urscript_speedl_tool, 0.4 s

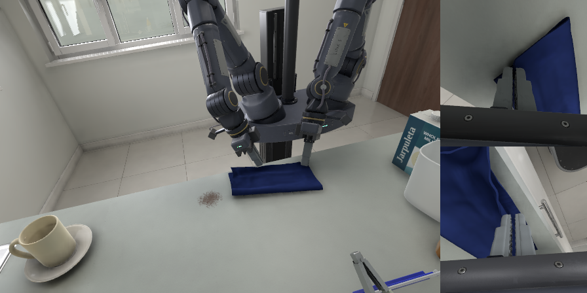R 66 462 575, 41 91 -7, 22 -2 98, 4. L 210 477 567, -25 87 -43, -43 -50 -76, 3. Camera 497, -7 56 82, 99 12 0

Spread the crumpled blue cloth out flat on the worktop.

speedl(in_tool([0.025, -0.049, -0.013, 0.24, 0.43, 1.00]), a=5) # right
rq_move(206) # right
speedl(in_tool([0.000, 0.000, 0.000, 0.00, 0.00, 0.00]), a=5) # left
rq_move(244) # left
